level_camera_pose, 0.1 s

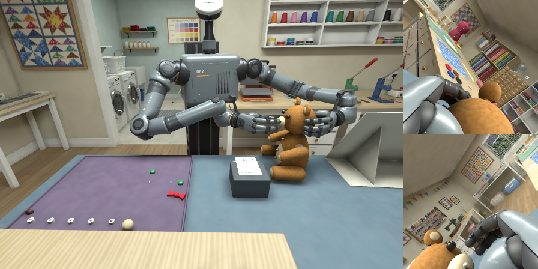R 269 268 695, 100 0 -8, -8 -6 -99, 55, tips 17 11 123, 27 82 124, 6 83 124, -13 40 66. L 369 254 676, -99 1 15, 15 -2 99, 96, tips 17 17 120, 28 -95 125, 6 -100 125, -17 -94 121. Base. Camera 469, -1 42 91, 100 2 0
R567567424600500492492494401055t500500500i500500500m500500500r500500500 L592563419401501515515498599096t500500500i500500500m500500500r500500500 B500500500

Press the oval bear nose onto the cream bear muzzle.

R564567424600500492492494401055 L592564419401501515514498599084t501457505i498530499m500516500r500506500
